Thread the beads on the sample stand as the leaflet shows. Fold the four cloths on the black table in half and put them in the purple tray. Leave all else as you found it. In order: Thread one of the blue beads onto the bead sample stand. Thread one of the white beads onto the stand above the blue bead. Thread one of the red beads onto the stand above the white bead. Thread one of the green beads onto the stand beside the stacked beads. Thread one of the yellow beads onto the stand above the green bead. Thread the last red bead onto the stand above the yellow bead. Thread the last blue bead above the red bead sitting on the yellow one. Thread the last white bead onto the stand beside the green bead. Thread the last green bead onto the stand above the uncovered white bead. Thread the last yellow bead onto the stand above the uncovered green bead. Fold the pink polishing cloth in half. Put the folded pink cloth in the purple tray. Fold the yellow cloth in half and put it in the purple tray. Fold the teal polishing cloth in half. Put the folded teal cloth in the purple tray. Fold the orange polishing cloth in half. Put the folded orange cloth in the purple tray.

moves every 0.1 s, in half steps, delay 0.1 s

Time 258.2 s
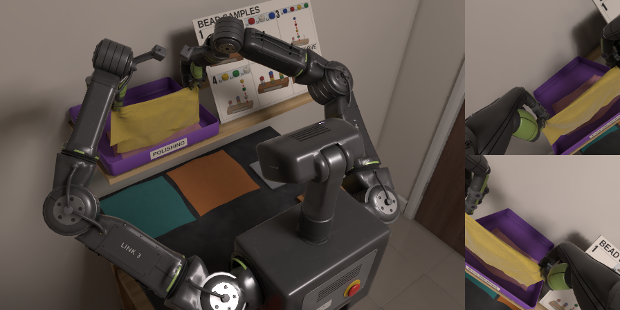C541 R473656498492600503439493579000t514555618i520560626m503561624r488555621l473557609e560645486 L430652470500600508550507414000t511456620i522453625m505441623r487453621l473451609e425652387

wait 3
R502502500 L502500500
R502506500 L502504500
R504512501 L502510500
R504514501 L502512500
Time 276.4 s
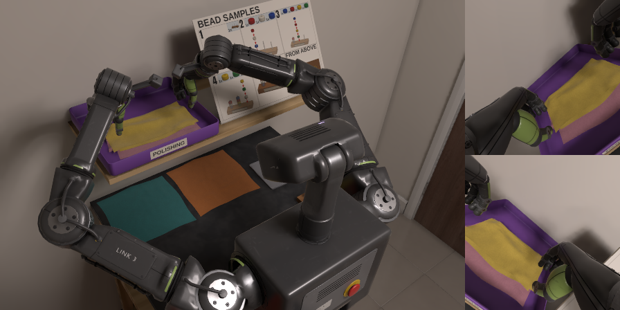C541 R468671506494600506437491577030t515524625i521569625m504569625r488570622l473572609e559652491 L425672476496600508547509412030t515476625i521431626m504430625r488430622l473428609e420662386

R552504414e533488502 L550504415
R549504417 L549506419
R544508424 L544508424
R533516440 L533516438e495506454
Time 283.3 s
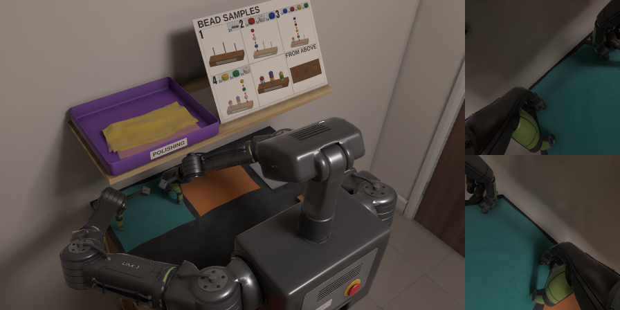C541 R450776519499600500436499577052t515512624i521574626m504583625r487572622l472576609e539701492 L406777490500600501547501412054t515491624i521425626m504419625r488429622l472425609e418704395

R504504497i500493500r500495500l500496500 L505504495t501490500m500502500r500498500l500501500
Rm499501500r500495500l500495500 Lt502474496i499515497m500508499r500497500
Rt501509499i500494498m499498500r500503500l500501500 Lt504459490i499521494m500512498l500499500
R505504495t502526495i500485496m500493499l501502500 Lt504458486i499521493m500515497r500502500l500503500
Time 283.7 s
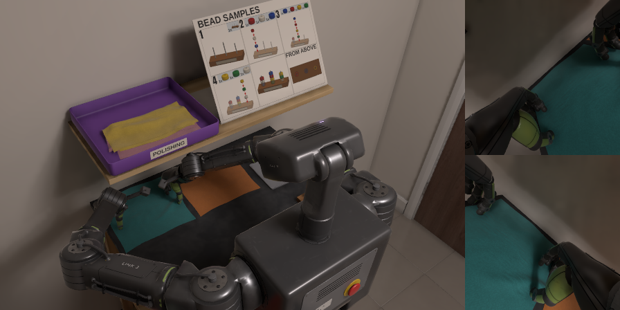C541 R450776519498600501436498577050t515512624i521572626m504583625r487566622l472570610e539701492 L407777490500600501547501412033t516476623i521436624m504421625r488429622l472427609e418704395

Rt503540489i500478493m500488498r500504500l501502500 Lt503472488i500517494m500515497r500507500l500507500
Rt504540486i499480493m500486497r500499500l500498500 Lt501485494i500513497m500513498r500510500l500510500
Rt503526489i499485495m500485498r500495500l500494500 Lt498515508i500494504m500500503r500506500l500505500
Ri499486495m500489498r500493500l500493500 Lt498514508i499496503m500499503r500506500l501506500
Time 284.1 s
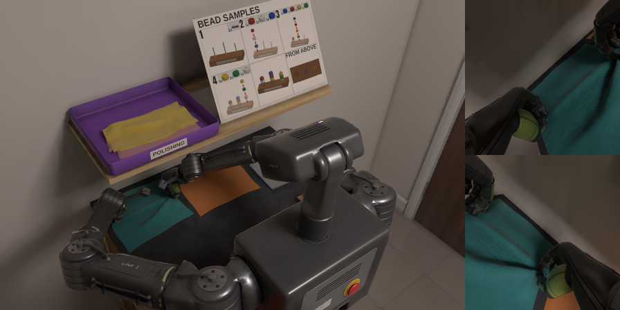C541 R450776518499600500436499577006t516543618i520556622m504572623r487569622l472571610e539701492 L406777489500600501547500412000t517452617i522445623m504438622r488437622l472435609e418704395

Rt503518491i500483494m500492499r500493500l500493500 Lt499510506i499499502m500500503r500506500l501506500
Rt504517492i500479493m500494500r500493500l500493500 L502500500t499501502m500502501r500506500
Ri499479492m500495500r500494500l500494500 Lt500498501i500502501m500504501r500506499l500506500
Rt504515493i499479492m500495500r500495500l500495500 Lt500496500i500504500m500504500r500506499l500506500
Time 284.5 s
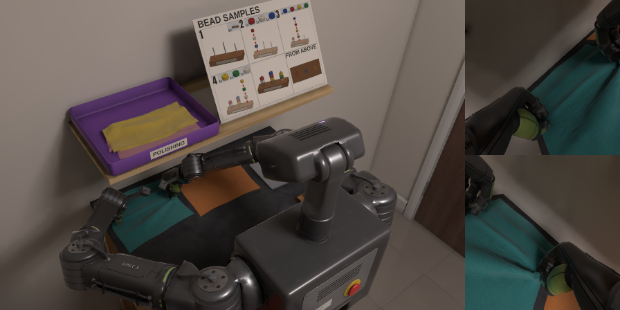C541 R450776518499600500436499577000t513550616i518555624m504561622r487560622l472562610e539701492 L407777489500600501547501412007t515463624i521444625m504438625r488444622l473441609e418704395

R504500501t507517491i502478491m500494499r500495500l500495500 Lt500495500i500505500m500505500r500506500l500506500
R502498500i500479491r500495500l500496500 L502498500t500494500i500505500m500506500r500505500l500506500
Rt507518490i499479490m501493498r500495500l500496500 Lt500494500i500505500m500505500r500505500l500505500
Rt507519490i499479490l500496500 Lt500493500i500505499m500505500
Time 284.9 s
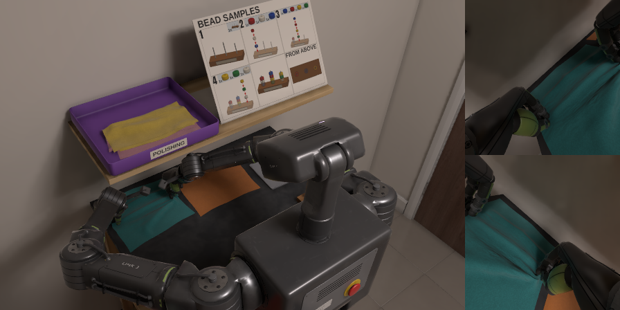C541 R450776518499600500436499577000t512551617i520550624m504559623r487554622l472556610e539701492 L407777489500600500547500412000t515460625i521448626m504444626r488450622l472449610e418704395

Ri498479490m501493498r500497500 Lt500493499m500506500
Rt507520489i498478490m500492497 Lm500506500
Rt507521488r500498500l501498499 Lm500506499
Ri497478489m500491497r500498500 Lt501483495i499509497m500503498
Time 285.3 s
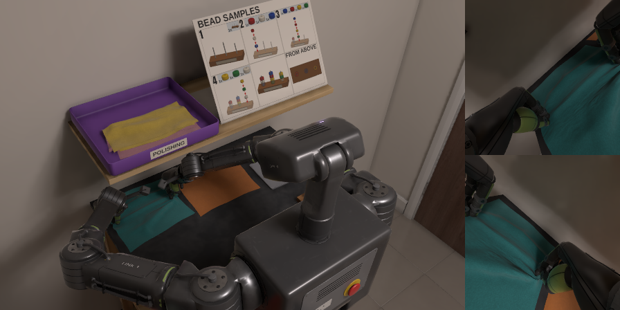C541 R450776518499600500436499577000t512551618i521548625m504558624r487551622l472553610e539701492 L406777490500600501547500412000t515458626i521449626m504449626r488453622l472451610e418704395

Rt507522487i497478488l500498500 Lt504467486i498517493m501506496
Rr500498500 Lt506455475i497525488m501509494
Rt508523487m501490496l500498500 Lt507456474i497526487m501510494
hold
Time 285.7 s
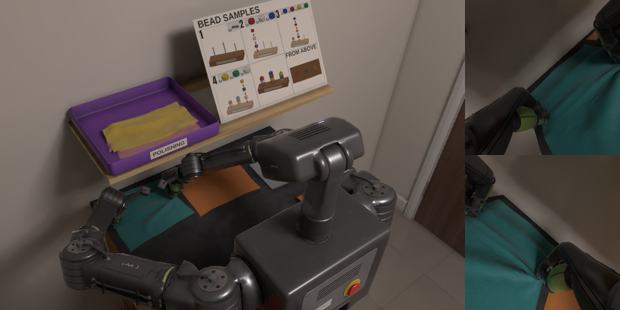C541 R450776518499600500436499577000t512552618i521545624m503558624r487549622l472551609e539701492 L406777489500600500547500412000t513452624i522449626m503451625r488453622l472451610e418704395

Lt508462476
hold
Rr500499500
Lt508463477
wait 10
L504494499t508466480i497522489m503509495
L504490499t507470483i497520490m503507496
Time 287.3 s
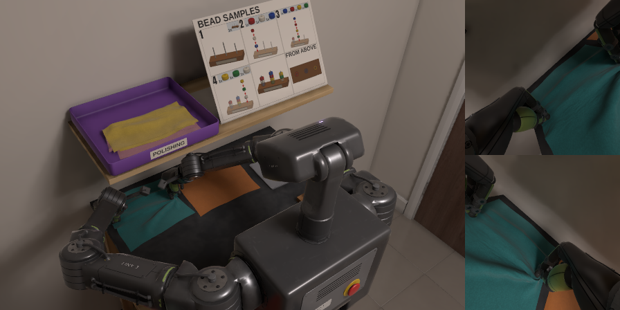C541 R450776518499600500436499577000t512553618i521544623m503558625r487547622l472550609e539701492 L406777489500600500547500412000t512449623i521450625m502451624r488453622l472451610e418704395

L502486500t505480490i498513494m502504497r500497500l500497500
L502486500t503496497i499505497m501500499r500495500l500496500
L504488499t502517501i500490500m500491500r500490500l499485501
L504490499t501513501i501496500m500496501r500494500l500495500
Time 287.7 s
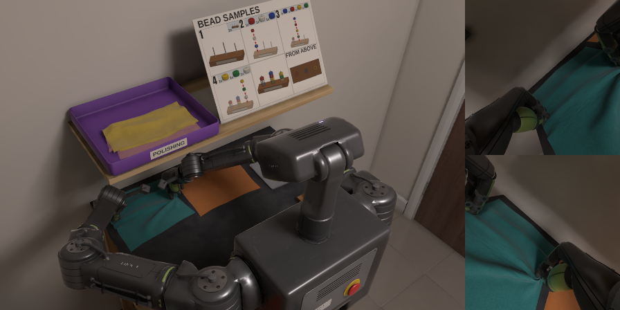C541 R450776518499600500436499577000t512553618i521544623m503558625r487547622l472550609e539701492 L406775489500600500547500412000t513449623i522448626m503449625r488450621l472448610e418703394

L504490499t500521501i501488501m500490501r500488500l500490500
L504492499502500502500t500510501i500495501m500494501r500494500l501496499
L506494499t500511500i499491500m500490500r500490500l500491499
L508494498t501505500i499496499m500494500r500495500
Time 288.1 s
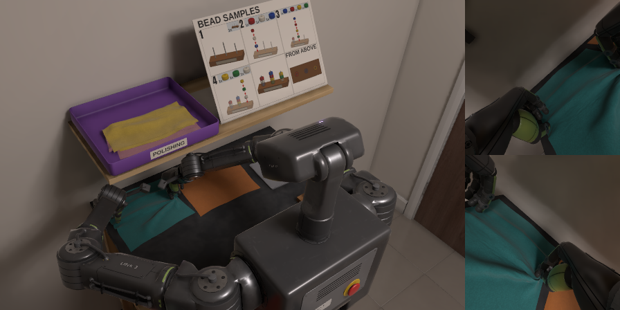C541 R450776518499600500436499577000t512553618i521544623m503558625r487547622l472550609e539701492 L407773489500600502547501412014t514468624i523438626m503439626r488439621l472437610e417702394

Lt501507501i499494499m501493500r500493500l500492500
L506494499502500502500
Lt500506501i499494500m500494500r500494500l501494500
L505498497m500496500r500495500l500496500
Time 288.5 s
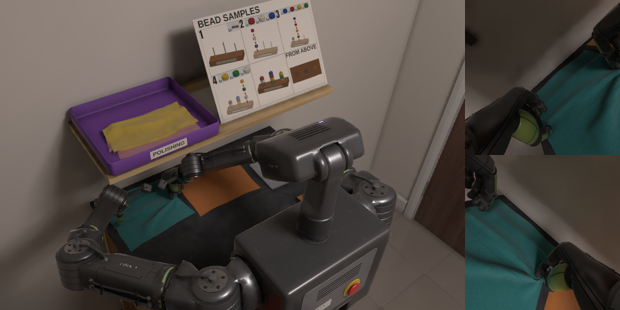C541 R450776518499600500436499577000t512553618i521544623m503558625r487547622l472550609e539701492 L408773489499600503547503412028t515475625i521432625m504431626r487431621l472429609e417702393

L505498497t500506500i500494500m500494500r500494500l500494500
L505498497l500496500
L504498497t500507500i500493500m500494500r500494500l500494500
L503498495t500504500i500496500r500496500l500497500
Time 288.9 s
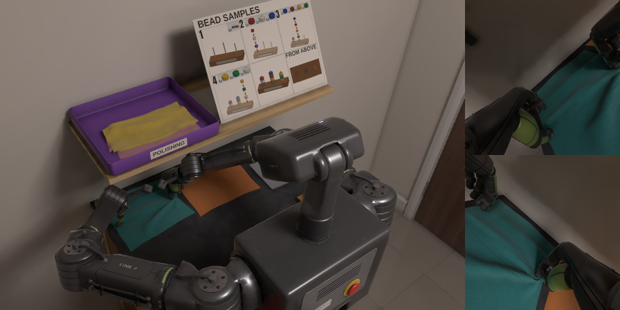C541 R450776518499600500436499577000t512553618i521544623m503558625r487547622l472550609e539701492 L408773489499600503547503412040t515481625i521426625m504425626r487425621l472423609e417702393

L505500495t500507500i500493500m500493500r500493500l500494500
Lt500504500i500496500m500496500r500496500l500496500
L504500499t501506500i500495500m500495500r500495500l500494500
L504502499i500497500r500497500
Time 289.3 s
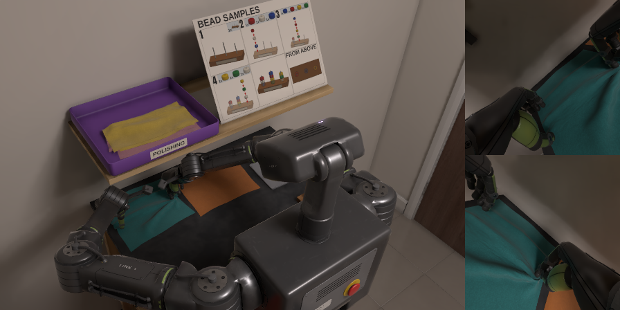C541 R450776518499600500436499577000t512553618i521544623m503558625r487547622l472550609e539701492 L408773488499600503547503412053t514487625i521419626m504419626r487418621l472416609e417702392

L504506497
L504510497
L502514500
L502516502
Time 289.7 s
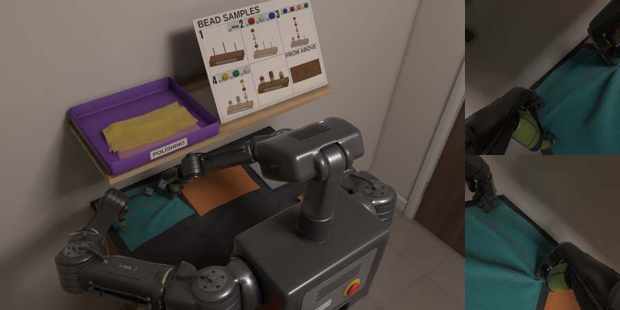C541 R450776518499600500436499577000t512553618i521544623m503558625r487547622l472550609e539701492 L409775488500600503547502412059t515490625i521416626m504416626r487416621l472413609e417703392

L502512500
L504510497
Rt508522486 Lt500499500
hold
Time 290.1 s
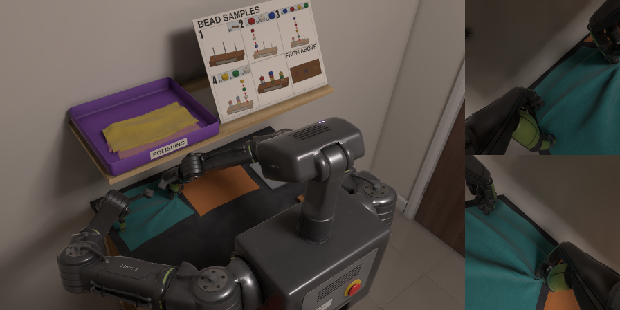C541 R450776518499600500436499577000t512553618i521544623m503558625r487547622l472550609e539701492 L409777488500600503547502412059t515491625i521416626m504416626r487416621l472413609e417704393

hold
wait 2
Lt500495500i500505500m500505500r500505500l500505500
L502506498
Li500505500m500505500r500505500
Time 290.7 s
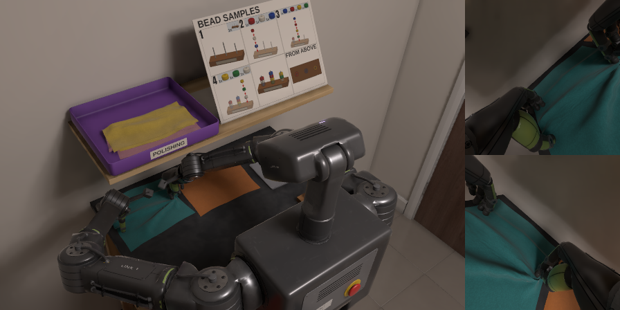C541 R450776518499600500436499577000t512553618i521544623m503558625r487547622l472550609e539701492 L409777488500600502547502412057t515491624i521419626m504418626r487418621l472416610e417704393

Lt500495500i500505500m500506500r500505500l500504500
Li500505500r500505500l500504500
Lt500499500i500505500m500506500r500505500l500504500
Li500506500m500506500r500505500l500504500
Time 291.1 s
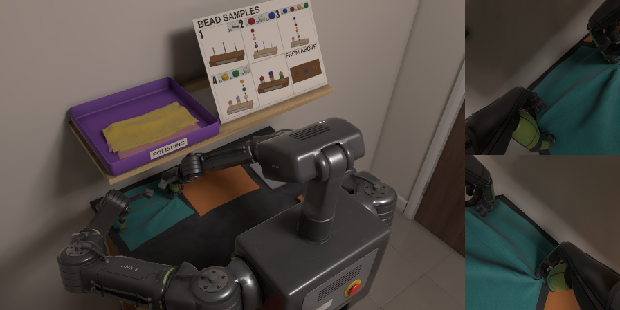C541 R450776518499600500436499577000t512553618i521544623m503558625r487547622l472550609e539701492 L409777488500600502547502412050t515490624i521425626m504424626r487424622l472421609e417704393

Li500506500m500506500r500505500l500504500
Li500506500m500506500r500505500l500504500
L504504497i500506500m500506499r500505500l500505500
Li500506500m500506499r500505500l500505500
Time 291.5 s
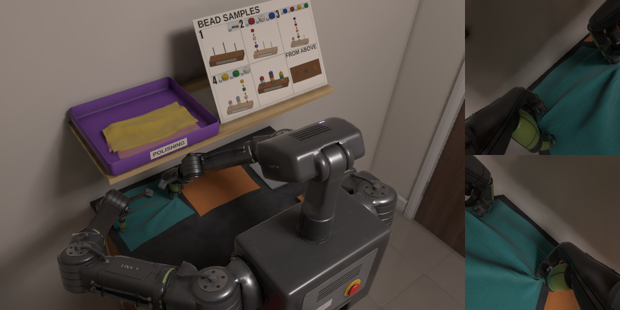C541 R450776518499600500436499577000t512553618i521544623m503558625r487547622l472550609e539701492 L409777488500600502547502412044t515491624i521433626m504431626r487431622l472427609e417704393

Li500506500m500506500r500505500l501505500
Li500506500m500505500r500505500l501506500
Li500506500m500505500r500505500l500505500
Li500506500m500506500r500505500l500505500
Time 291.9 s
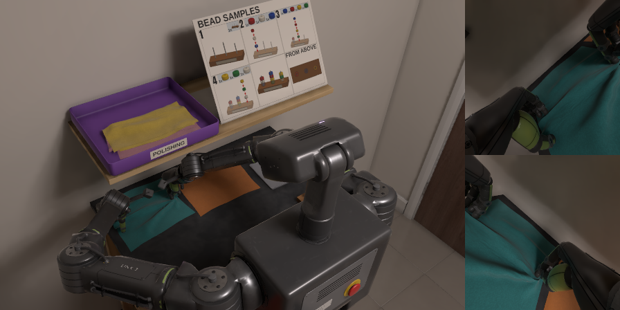C541 R450776518499600500436499577000t512553618i521544623m503558625r487547622l472550609e539701492 L409777488500600502547502412038t514491624i521439626m504437625r487437622l473433609e417704393

Li500507499m500505500r500505500l500505500
Li500509499m500505500r500505500l500506500
Li500503499m500506500r500505500l500506500
Lm500505500r500505500l500506500
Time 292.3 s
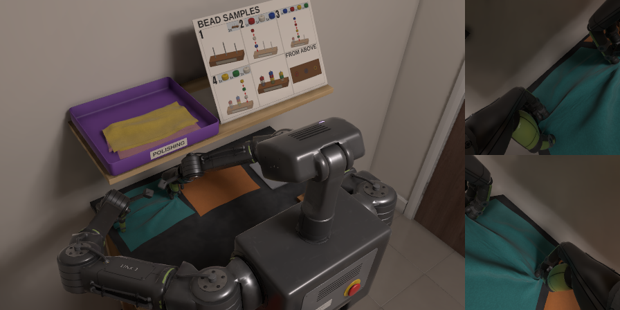C541 R450776518499600500436499577000t512553618i521544623m503558625r487547622l472550609e539701492 L409777488500600503547503412031t514490624i521446626m504443625r487443622l472440610e417704393

Lm500506500r500505500l500506500
Lt501492500i500501500m500501499r500506500l500507500
Lt502476497i499510497m500505497r500505500
Lt503461491i498519493m501509495r500504500l501504500
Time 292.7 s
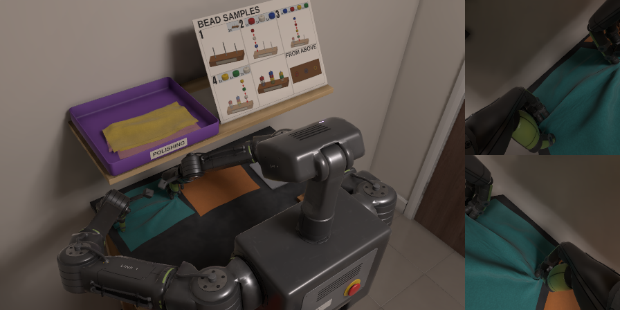C541 R450776518499600500436499577000t512553618i521544623m503558625r487547622l472550609e539701492 L409777488499600503547503412028t514489624i521445625m504447625r487449622l472447610e417704393

Lt505451483i498523489m501512494r500503500l501503500
Li499518492m501511496
Lt504470487i500519491m500509498
Li498520489m500508498
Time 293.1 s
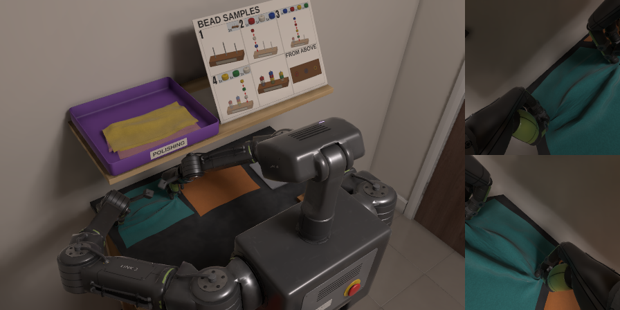C541 R450776518499600500436499577000t512553618i521544623m503558625r487547622l472550609e539701492 L409777488499600503547503412000t516459618i520454624m505457621r487453622l473451610e417704393

Lt504477490
Lt504475488
hold
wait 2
R504496499500500502500 L504498497
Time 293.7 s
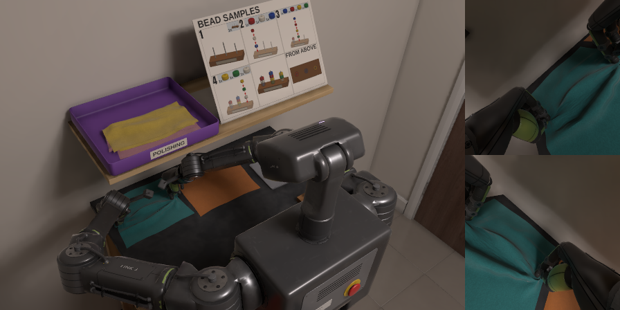C541 R450776518499600500436499577000t512553618i521544623m503558625r487547622l472550609e539701492 L409777488499600503547503412000t515458620i521454624m505458622r487453622l473451610e417704393

R505490497 L504492497
R505484497502500502500 L503484495502500502500t504476487
R505476495505500503500 L503476495505500503500
R507472493505500505500 L505470495505498503500
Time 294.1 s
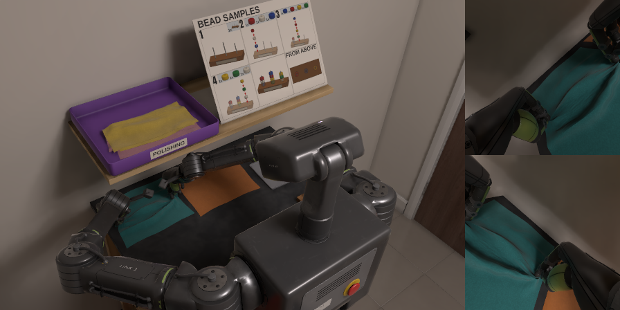C541 R451775518498600501436498577000t512553618i521544623m503558625r487547622l472550609e540700493 L409776488499600503547503412000t515457620i522453624m505458623r487453622l473451610e417704392

R507472493505500505500 L507468495505500503500
R507472495505502503500 L505472495504500501500
R507474495503500504500 L504476497504500501500
R505482495503500504500 L504480497i497518490m500502497r500496500l500496500
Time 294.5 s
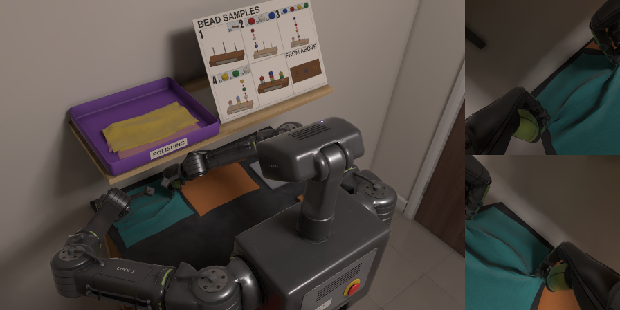C541 R452768517495600505436493577000t512553618i521544623m503558625r487547622l472550609e543696495 L409770487497600507547508412000t515457620i522453624m505458623r487453622l473451610e415701388

R504488497 L504486497502500502500
Lt504479489i497517490m500502497
Lt502488494i498513494m500500499
Lt501496498i499508497m500498501
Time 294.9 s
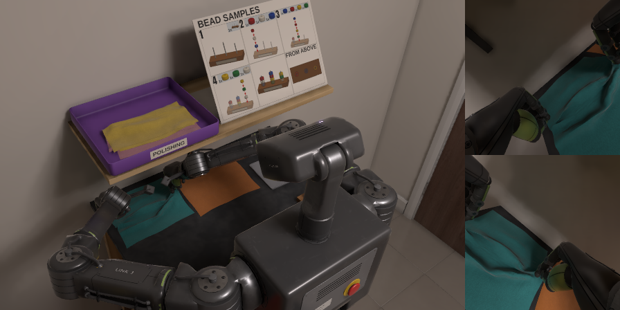C541 R452766516493600506437491577000t512553618i521544623m503558625r487547622l472550609e544695495 L409767487496600509547509412000t515456619i522452625m504457622r487449622l473448610e415701387

L504496499t500505501i500504499m500496502
Lt499513503i501500500m500495503
Lt499512503
Lt500507501i500497501
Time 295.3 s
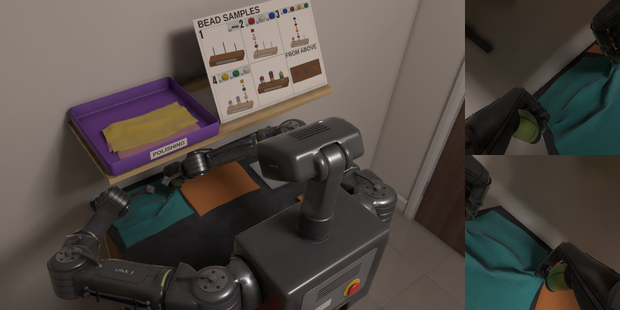C541 R452767516493600506437491577000t512553618i521544623m503558625r487547622l472550609e544695495 L409767487497600509547509412000t515461620i522452625m504453624r487449622l473447610e415701387

Lt500508502i500489503m500502498r500501499
Lt500516504i500477505m501509485r502509491l501501499
Lt500531503i498460502m502511466r503517472l508514485
Lt501534500i498452497m502504458r503512455l509518465
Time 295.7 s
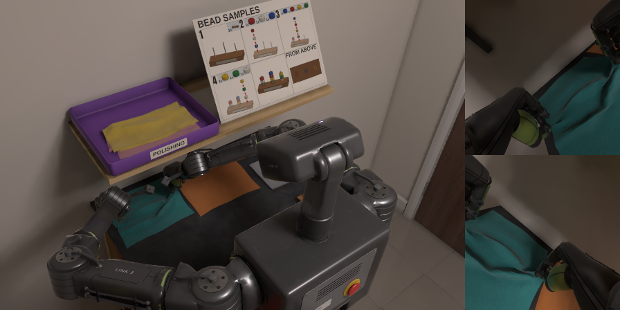C541 R452767516493600506437491577000t512553618i521544623m503558625r487547622l472550609e544695495 L409767487497600509547509412010t514474624i521444627m504455620r488452619l473448609e415701387

Lt501529497i495466496m501496467r501502458l505511457
Li496481496r500495477l499499466
Lt500506499i496490497r499497492l498495484
Lt500502500m500499498l499498495
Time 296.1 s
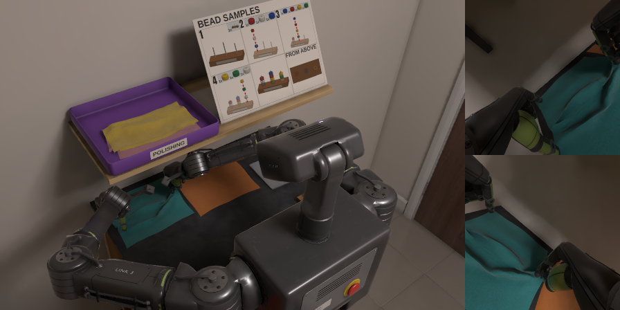C541 R452767516493600506437491577000t512553618i521544623m503558625r487547622l472550609e544695495 L409767487497600509547509412066t515510623i517400626m506457576r491462570l480463565e415701387

Lr500498497l500500498
Lr500498497l500500499
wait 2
L502498500t500497501i500501500
hold
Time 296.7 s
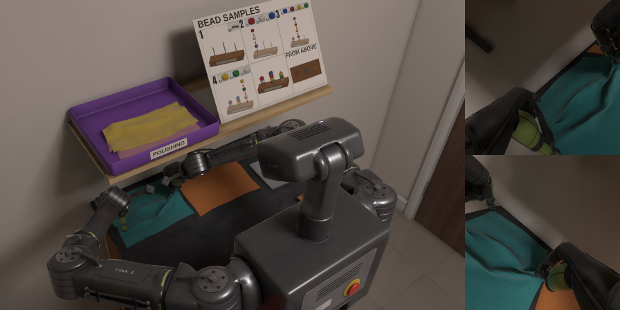C541 R452767516493600506437491577000t512553618i521544623m503558625r487547622l472550609e544695495 L409767487497600509547509412070t515512623i515396624m506456574r490460566l479461560e415701387

L502498500500498500500t500495501i500502501
L502500500t500493502i500502501l500500499
L504500499500498500500t500496501i500500499l501500500
L504500497500498498500t500491502i500508502m500500499r500500499l500500499
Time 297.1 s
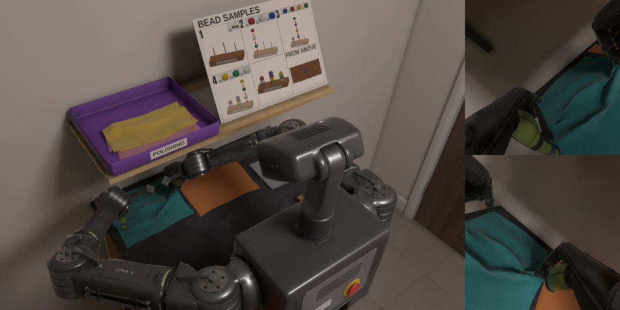C541 R452767516493600506437491577000t512553618i521544623m503558625r487547622l472550609e544695495 L409768487497600509548509413063t515507624i515400626m506456574r490460566l479461560e415701387

L502500498500498498500t500499499i500499499m500500501r500500501l500500501
L500502500t500499499i500498499m500500501r500500501
L502502500500498500500i500496498m500500501
L502502500t500497499
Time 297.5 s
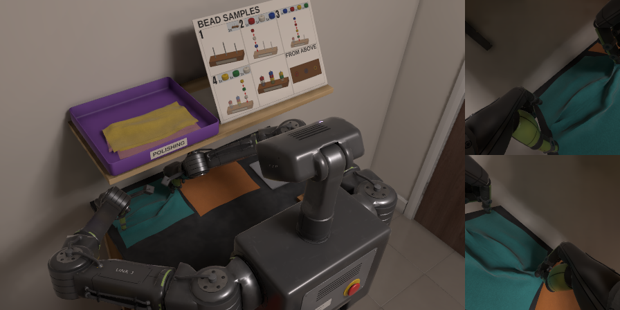C541 R452767516493600506437491577000t512553618i521544623m503558625r487547622l472550609e544695495 L409769487498600508549508413055t515502625i515406627m506456575r490460566l479461560e415701388

L502502500498498500500t500496500i500501498r500500499
L502502500t500495500i500503498
L504502499500500498500t500495500i500498499m500500499l500500499
L504504499500500498500t500479499i500511501m500500497r500500498l500500498
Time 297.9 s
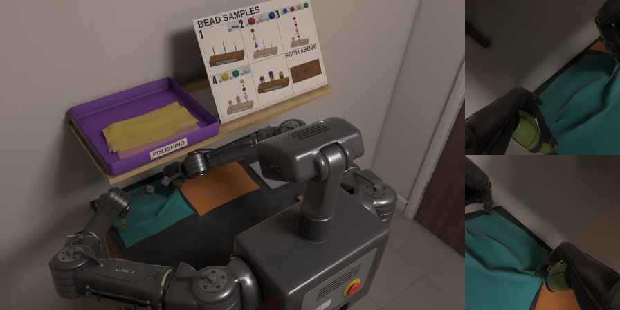C541 R452767516493600506437491577000t512553618i521544623m503558625r487547622l472550609e544695495 L409770487498600507550507414050t515498624i515409626m506456575r490460566l479461560e415702388

L502504498t500495500i500503500m500500499r499500500l501500500
L502504498498500498500t500499500i500499499m500500501r500500501
L502504500t501491499i501508499m500500499r500500499l500500499
L504504501t500499500i500504499m500500501r500500501l500501500
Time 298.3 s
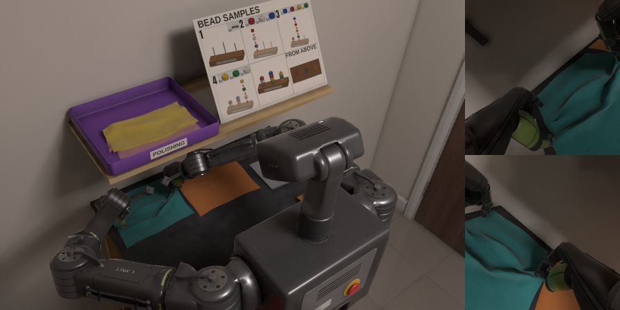C541 R452767516493600506437491577000t512553618i521544623m503558625r487547622l472550609e544695495 L409771486499600506550506414039t515489624i515412626m506456573r490460566l479461560e415702389

L504506499498500498500t500494500i500506500m501500500r500500499l500500499
L504506497t501482497i501518498m500500498r500499498l500500498
L504506499496500499500t500499500i500505500m500500501r500500501l500500501
L504508499t500501500i500502499r500500501
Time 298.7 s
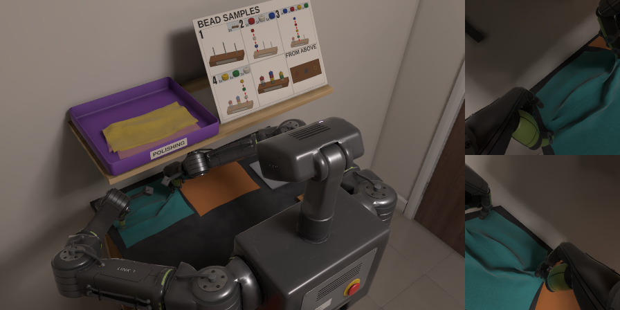C541 R452767516493600506437491577000t512553618i521544623m503558625r487547622l472550609e544695495 L409773487500600505550504414026t515480624i516421626m507456573r490460565l479461558e416703389

L502510500498500498500t499510501i499494500m500500502
L502514498
L502514500
L502510500
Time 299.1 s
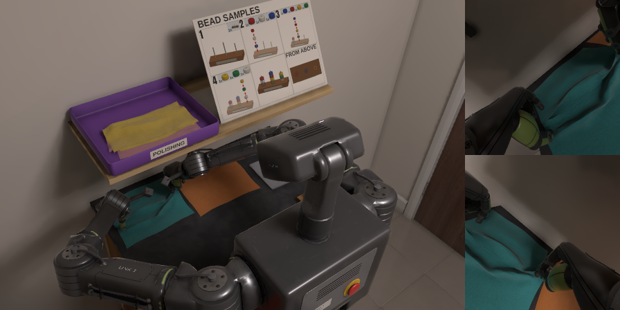C541 R452767516493600506437491577000t512553618i521544623m503558625r487547622l472550609e544695495 L409776486501600503550502414028t515483624i515423625m506456574r490460566l478461560e416704391

L502506500
L504506497
hold
R502498500
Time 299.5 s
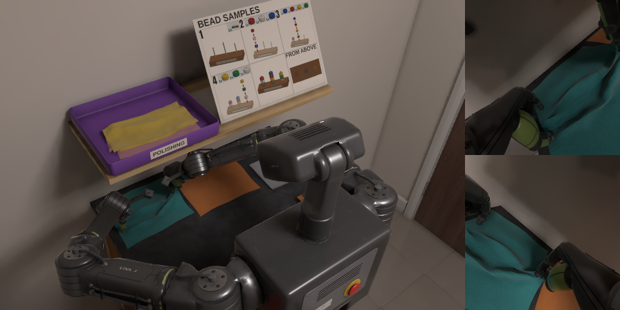C541 R452766516493600506437491577000t512553618i521544623m503558625r487547622l472550609e544695495 L409777487501600503550502414029t514484624i515423625m506456574r490460566l478461560e417705391

L502506498
Lt501500501
Lt501499501
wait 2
Lt501511500i500489500
Lt501521499i500483500
Lt501524499
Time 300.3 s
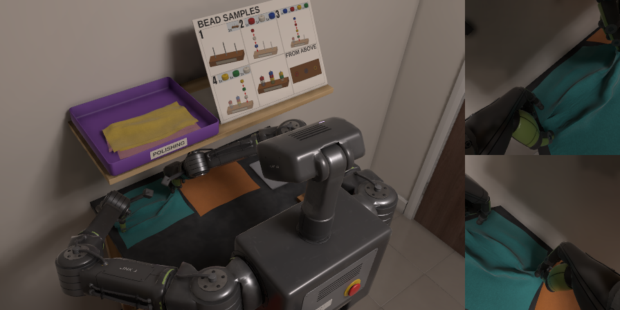C541 R452766516493600506437491577000t512553618i521544623m503558625r487547622l472550609e544696495 L409777487502600503550502414030t515484625i515421625m506456574r490460566l478461560e417705391

Lt501524498
Lt501520497i500498500
Lt501514497
hold
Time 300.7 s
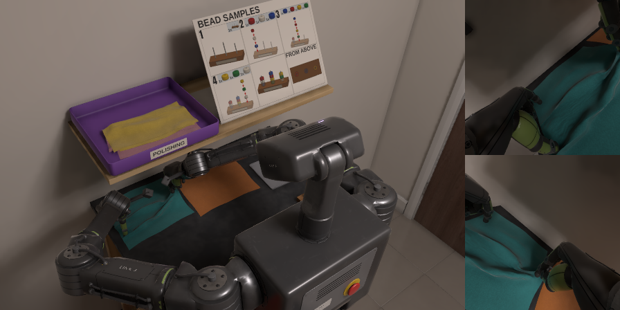C541 R452767516493600506437491577000t512553618i521544623m503558625r487547622l472550609e544695495 L409777487501600503550502414058t515504624i515406625m506456574r490460566l478461560e417705391

Lt500504499
L504500497t499494502i500505501l501500499
Lt499485503i500510501m500500498r500500498l501499498
Lt500479503i501516501m500500497r500500497l501500497
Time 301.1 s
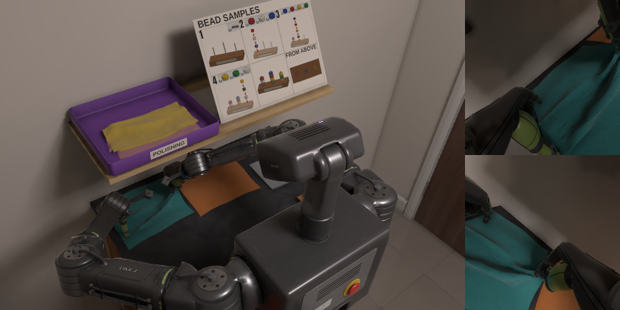C541 R452766516493600506437491577000t512553618i521544623m503558625r487547622l472550609e544695495 L409777487501600503550502414064t516510623i515406625m506456574r490460566l478461560e417705391

Lt500474502i501520500m500500497r500500497l501500497
Lt501479501i501514500m500500497r500500497l501500497
Lt500484500i500507499m500500497r500500497
Lt501485499i500503499m500500497r500500497l500500498
